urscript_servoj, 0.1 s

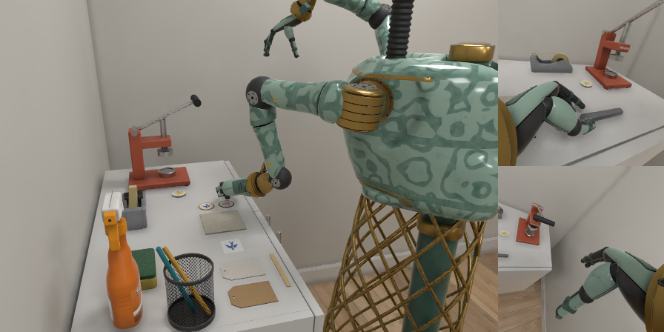R joints 153 43 62 93 108 79 -136, 418 -187 375, 0 0 -100, 100 0 0, 81, tips 13 -10 103, 18 89 104, 3 90 105. L joints 96 -9 11 111 12 79 60, 441 80 24, 59 -57 -58, -70 -72 0, 16, tips 13 -19 104, 13 -59 106, 5 -37 62. Torso joints 684. Camera -107 905 482, 47 -81 -36, -86 -50 0
servoj([2.6651, 0.7455, 1.0746, 1.6170, 1.8892, 1.3836, -2.3817]) # right
rq_move(0) # right
set_thumb([0.013, -0.010, 0.103]) # right
set_index([0.018, 0.089, 0.104]) # right
set_middle([0.003, 0.090, 0.105]) # right
servoj([1.6781, -0.1522, 0.1873, 1.9286, 0.2102, 1.3736, 1.0407]) # left
rq_move(204) # left
set_thumb([0.013, -0.019, 0.104]) # left
set_index([0.013, -0.059, 0.106]) # left
set_middle([0.005, -0.037, 0.062]) # left
set_torso([0.684])

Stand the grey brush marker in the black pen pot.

servoj([2.6655, 0.7452, 1.0747, 1.6179, 1.8893, 1.3837, -2.3809]) # right
servoj([1.6330, -0.1546, 0.1785, 1.8867, 0.2037, 1.3756, 1.0402]) # left
set_index([0.012, -0.060, 0.105]) # left
